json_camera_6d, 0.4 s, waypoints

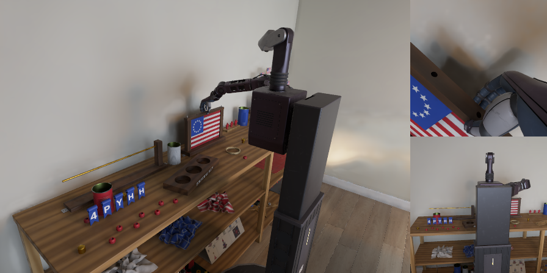R -1 -154 1647, -10 90 42, -80 -32 51, 23, tips 12 22 104, 18 58 105, 4 58 105, -11 57 102, -23 55 92. Base. Camera 701, 3 -93 -37
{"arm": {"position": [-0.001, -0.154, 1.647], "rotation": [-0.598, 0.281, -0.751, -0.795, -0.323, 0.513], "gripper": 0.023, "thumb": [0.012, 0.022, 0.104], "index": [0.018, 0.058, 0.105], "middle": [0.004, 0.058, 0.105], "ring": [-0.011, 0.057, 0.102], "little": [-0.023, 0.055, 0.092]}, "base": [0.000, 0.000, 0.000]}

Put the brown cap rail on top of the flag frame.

{"arm": {"position": [-0.001, -0.153, 1.648], "rotation": [-0.598, 0.281, -0.750, -0.795, -0.322, 0.514], "gripper": 0.040, "thumb": [0.012, 0.012, 0.105], "index": [0.018, 0.067, 0.105], "middle": [0.004, 0.067, 0.105], "ring": [-0.011, 0.067, 0.102], "little": [-0.023, 0.068, 0.092]}, "base": [0.000, 0.000, 0.000]}
